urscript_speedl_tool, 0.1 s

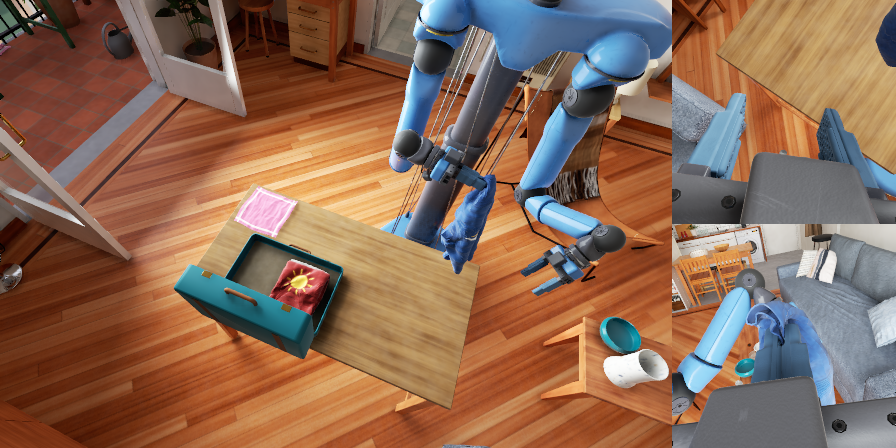R 412 708 575, 84 7 -53, -53 -4 -85, 3. L 627 950 400, -62 74 -26, -9 27 96, 61. Base. Camera 1310, 4 85 53, 100 -4 0

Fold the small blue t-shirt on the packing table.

speedl(in_tool([0.000, 0.000, 0.000, 0.00, 0.00, 0.00]), a=5) # right
rq_move(255) # right
speedl(in_tool([0.000, 0.000, 0.000, 0.00, 0.00, 0.00]), a=5) # left
rq_move(90) # left
set_base([-0.012, 0.044, 0.00])
